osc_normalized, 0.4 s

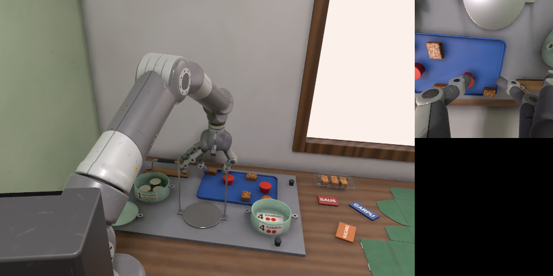R 711 -315 109, 11 0 -99, 26 97 3, 51, tips 0 -38 176, 30 122 159, 0 36 178, -30 125 157. Base. Camera -344 -183 777, 89 -9 -45, -9 -100 1

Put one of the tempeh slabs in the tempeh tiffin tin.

[-0.310, -0.540, -0.093, 0.011, 0.156, -0.046, 0.33, 0.000, 0.000, 0.000, 0.000, 0.000, 0.000, 0.000, 0.000, 0.000, 0.000, 0.000, 0.000, 0.000, 0.000, 0.000]
